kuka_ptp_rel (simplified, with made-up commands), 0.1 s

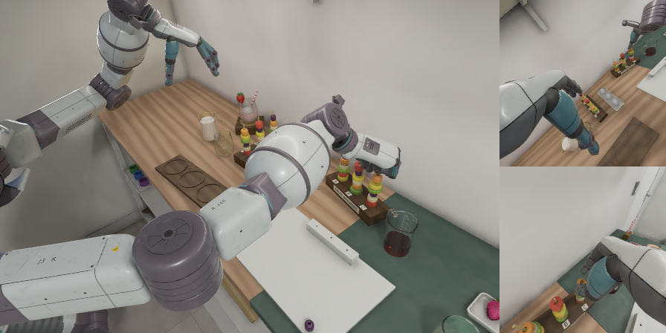R joints 126 21 -93 58 -125 65 -77, 1086 -120 173, 35 31 -88, 67 -74 0, 13, tips 22 35 153, 23 82 155, 9 54 93. L joints 114 50 -38 112 68 -112 45, 689 274 398, 0 0 -100, -100 0 0, 119, tips 21 14 152, 30 -130 154, 6 -130 154. Torso joints 362. Base. Camera 584 -700 756, 19 78 -60, 94 -32 -11

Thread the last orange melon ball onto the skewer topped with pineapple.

R: PTP_REL {A1 -0.06, A2 0.02, A3 -0.02, A4 0.02, A5 -0.04, A6 -0.05, A7 0.05}
R: GRIP(11.1)
R: SET_index({index_x 0.3, index_y -3.3, index_z 0.0})
